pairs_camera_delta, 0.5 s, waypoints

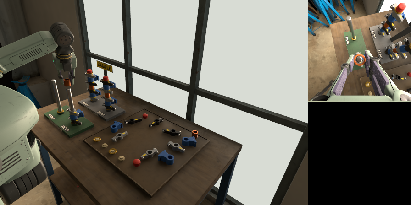R -408 -104 930, -26 61 75, 84 -24 48, 27. Base. Camera 1443, 2 -88 -47

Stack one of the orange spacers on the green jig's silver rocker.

position x=-2 y=+70 z=+36 grip=-10 | base forward=+0 left=+0 turn_left=+0.0
